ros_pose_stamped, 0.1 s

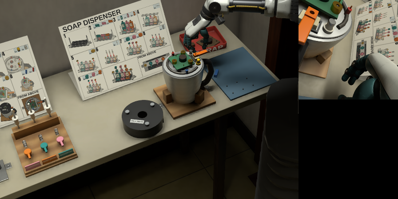R 407 -518 922, -13 -4 -99, 94 32 -14, 26, tips 15 26 125, 24 66 125, 6 67 125, -10 40 66, -22 40 59. Base. Camera 202 1001 2150, 19 -69 -70, -98 -20 -7
pose: {position: {x: 0.4070, y: -0.5179, z: 0.9220}, orientation: {x: -0.581, y: -0.811, z: 0.053, w: 0.042}}
gripper: {position: 0.0255}
thumb: {thumb_x: 0.0146, thumb_y: 0.0262, thumb_z: 0.1246}
index: {index_x: 0.0237, index_y: 0.0661, index_z: 0.1255}
middle: {middle_x: 0.0062, middle_y: 0.0674, middle_z: 0.1253}
ring: {ring_x: -0.0096, ring_y: 0.0402, ring_z: 0.0657}
little: {little_x: -0.0217, little_y: 0.0396, little_z: 0.0594}
base: {forward: 0.0000, left: 0.0000, turn_left: 0.000}

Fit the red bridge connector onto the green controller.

pose: {position: {x: 0.3905, y: -0.5365, z: 0.8881}, orientation: {x: -0.557, y: -0.829, z: 0.026, w: 0.026}}
gripper: {position: 0.0232}
thumb: {thumb_x: 0.0151, thumb_y: 0.0299, thumb_z: 0.1236}
index: {index_x: 0.0232, index_y: 0.0636, index_z: 0.1250}
middle: {middle_x: 0.0062, middle_y: 0.0644, middle_z: 0.1248}
ring: {ring_x: -0.0096, ring_y: 0.0401, ring_z: 0.0657}
little: {little_x: -0.0216, little_y: 0.0396, little_z: 0.0595}
base: {forward: -0.0001, left: -0.0001, turn_left: 0.000}
